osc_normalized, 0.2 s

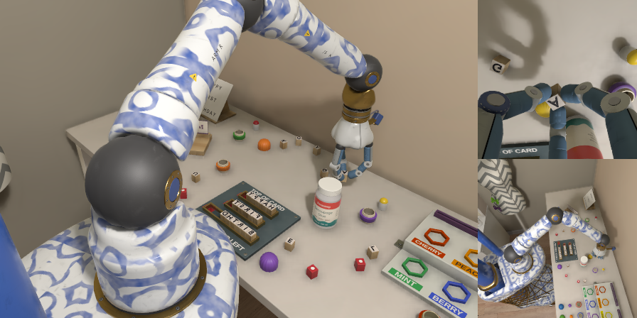R 571 -186 798, 0 -1 -100, -83 -55 0, 14, tips 0 -16 146, 11 6 145, -14 9 146. Base. Camera -235 -273 1361, 75 34 -56, 42 -91 0

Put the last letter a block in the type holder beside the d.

[-0.088, 0.217, 0.057, 0.005, 0.006, 0.520, 1.00, 0.000, 0.008, -0.005, -0.011, -0.001, -0.005, 0.000, 0.000, 0.000, 0.000, 0.000, 0.000]
